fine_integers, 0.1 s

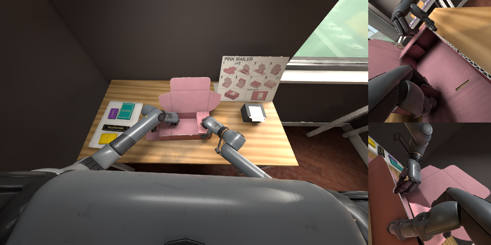R 460 -100 884, 47 24 -85, 56 66 50, 16, tips 74 0 110, 23 30 94, 6 35 94, -12 32 90. L 495 90 820, 20 1 -98, -17 98 -2, 0, tips 18 -39 123, 24 -53 124, 6 -52 123, -13 -50 120. Base. Head 3 61. Camera 109 2 1541, 48 2 -88, 4 -100 0
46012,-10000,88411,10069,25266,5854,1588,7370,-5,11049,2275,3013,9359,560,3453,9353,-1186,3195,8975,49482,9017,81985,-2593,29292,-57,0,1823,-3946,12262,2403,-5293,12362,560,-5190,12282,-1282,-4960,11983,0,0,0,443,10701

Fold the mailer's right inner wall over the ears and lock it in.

46310,-8743,86792,9845,25717,6073,1170,7291,528,11127,2299,3160,9621,560,3423,9374,-1202,3157,8903,49137,9336,79973,-2531,29491,152,6,2138,-6805,10868,2307,-3642,11609,560,-4720,12039,-1292,-4687,11852,7,0,0,443,10696
